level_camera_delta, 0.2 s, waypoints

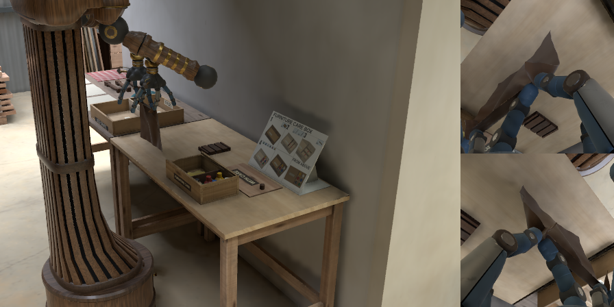R -385 926 2820, 0 100 0, -54 0 84, 0, tips 0 -5 179, 116 0 177, 0 15 178, -115 0 177. L -478 926 2962, 0 100 0, -55 0 84, 1, tips 0 8 178, 116 0 177, 0 -12 178, -116 0 177. Base. Camera 2045, 0 39 92, 100 -1 0

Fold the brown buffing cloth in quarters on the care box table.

R500500500t500506496i500500500m500493497r500500500 L500500500500500500499t500496497i500500500m500507496r499500499 B500500500
